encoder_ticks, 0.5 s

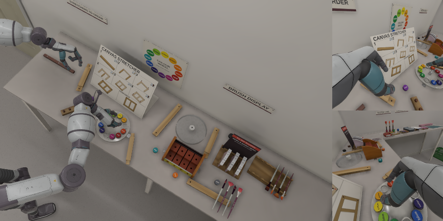R joints 78 6 -87 77 23 -109 165, 785 77 100, 58 5 -81, 7 -100 -2, 30, tips 22 24 153, 22 93 155, 9 54 93. L joints 92 84 -94 101 112 -31 17, 652 459 222, 5 -59 -81, -100 -9 0, 31, tips 21 -23 154, 22 -93 155, 9 -54 93. Torso joints 547. Base. Camera 652 -585 1682, 25 35 -90, 91 -40 10
2938,2116,1061,2930,2311,810,3922,30,22,24,153,22,93,155,9,54,93,3092,3009,983,3192,3322,1698,2245,31,21,-23,154,22,-93,155,9,-54,93,547,0,0,2048

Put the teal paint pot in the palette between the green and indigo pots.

2964,2219,1071,2932,2318,895,3864,30,22,24,153,22,92,155,9,54,92,3091,3009,983,3191,3322,1698,2244,30,21,-22,154,22,-93,155,9,-54,93,547,0,0,2048
